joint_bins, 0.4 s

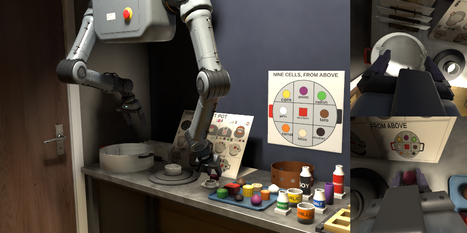R joints -11 27 -59 73 30 -11 35, 285 -164 33, 68 17 -71, 24 -97 0, 39. L joints -43 -8 15 125 -19 -61 3, 246 285 217, 34 0 -94, 0 -100 0, 94. Torso joints 770. Base. Camera -1079 -1147 540, 74 66 -15, 66 -75 -3

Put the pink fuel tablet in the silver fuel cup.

123 137 129 151 131 116 122 83 128 128 128 128 128 128 128 255 128 128 128 128
